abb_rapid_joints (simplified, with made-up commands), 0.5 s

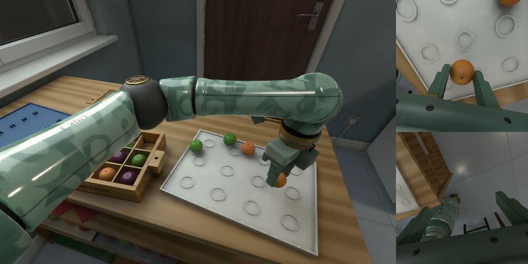R joints 136 52 -99 76 -131 143 148, 543 -385 303, 0 0 -100, 0 -100 0, 110. L joints 99 8 -84 82 123 -116 -8, 527 -14 79, 0 0 -100, 86 -51 0, 40. Torso joints 215. Base. Head 26 41. Camera 198 37 456, 68 33 -66, 44 -90 0
T_ROB_R: MoveAbsJ [136.3,52.4,-99.4,76.2,-131.0,143.4,148.5], v10, fine, tool0;
T_ROB_R: g_MoveTo 110.0;
T_ROB_L: MoveAbsJ [98.7,7.6,-83.9,81.8,122.8,-115.9,-8.2], v10, fine, tool0;
T_ROB_L: g_MoveTo 40.2;
Set_torso [215.3];
Set_base [0.0,0.0,0.0];
Set_head [26.1,41.1];

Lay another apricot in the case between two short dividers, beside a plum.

T_ROB_L: MoveAbsJ [104.1,23.3,-83.2,95.6,131.6,-119.6,-7.4], v200, fine, tool0;
T_ROB_L: g_MoveTo 38.9;
Set_base [0.0,-0.1,0.0];
